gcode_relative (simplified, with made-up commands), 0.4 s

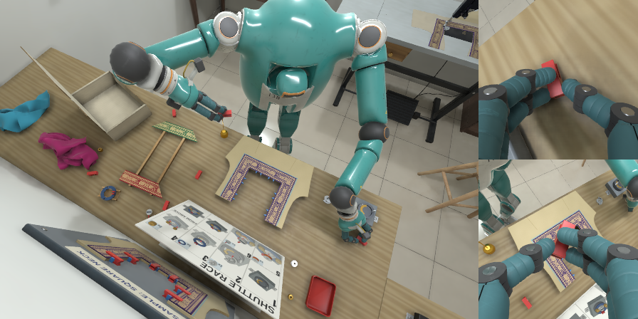R 382 -225 376, -13 66 -74, 81 50 31, 5, tips 0 -12 146, 12 7 146, -12 13 147. L 647 287 20, 41 53 -74, 48 -82 -31, 7, tips 0 12 146, 12 -10 147, -12 -14 147. Base. Camera 742 -144 858, -41 -3 -91, -7 100 0

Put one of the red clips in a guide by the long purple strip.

T1 G91 G1 X0.0 Y0.0 Z0.0 A0.0 B0.0 C0.0 S0.0
T2 G91 G1 X0.2 Y-0.4 Z3.4 A0.0 B0.0 C0.0 S0.0
T2 M100 (thumb) 0.0 -5.8 -2.9
T2 M100 (index) 0.0 4.8 -2.0
T2 M100 (middle) 0.0 4.8 -1.9
